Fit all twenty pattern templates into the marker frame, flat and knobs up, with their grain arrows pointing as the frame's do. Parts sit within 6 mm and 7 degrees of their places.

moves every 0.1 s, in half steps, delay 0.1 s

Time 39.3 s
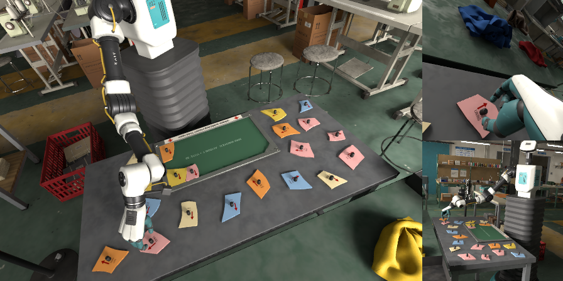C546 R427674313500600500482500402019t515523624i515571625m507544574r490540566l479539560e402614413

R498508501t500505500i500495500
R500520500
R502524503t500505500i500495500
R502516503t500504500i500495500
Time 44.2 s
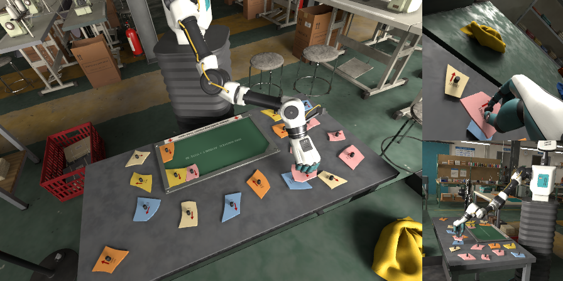C546 R563668364500600500533500405002t515534624i516558625m507544566r490542558l478541553e491614437

R488494518500494500500
R476494536500486500500
R457496558500478500500
R442496575500470500500
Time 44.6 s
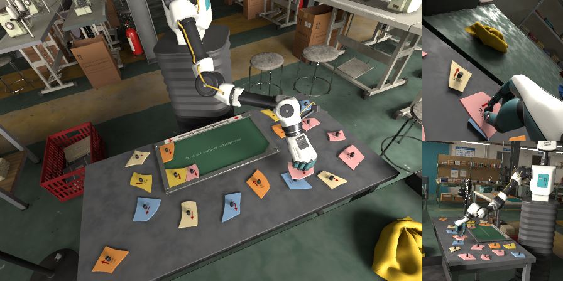C546 R561668368500600500538500408002t515534624i516558625m507544566r490542558l478541553e485616437

R430498596500462500500
R423496608500456500500
R422496613502454499500
R423500610503454501500
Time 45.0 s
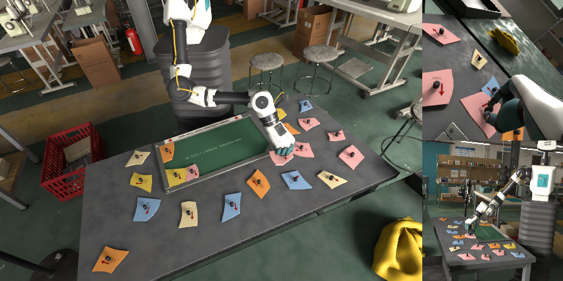C546 R546667387500600499562499421002t515534624i516558625m507544566r490542558l478541553e458617435

R433512597503460501500
R444526581503466501500
R462532557503476501500t502506499
R477530537501484502500
